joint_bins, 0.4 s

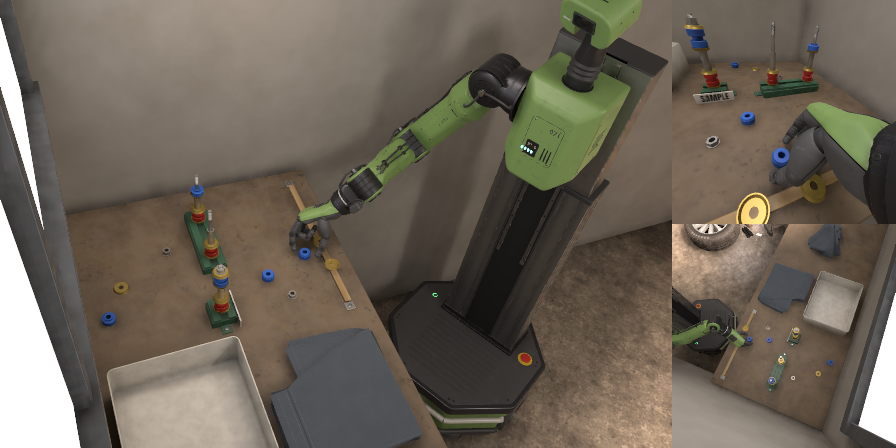R joints -5 30 115 -74 86, 490 -339 827, 42 21 -88, 44 -90 0, 29, tips 15 16 125, 15 77 125, 6 44 74, -10 40 66. Torso joints 687. Base. Camera 1371 327 2109, -57 -38 -73, -65 75 11

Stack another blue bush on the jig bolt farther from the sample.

126 127 124 134 127 77 128 128 128 128 128 128 128 128 128 128 128 128 128 128 128 128
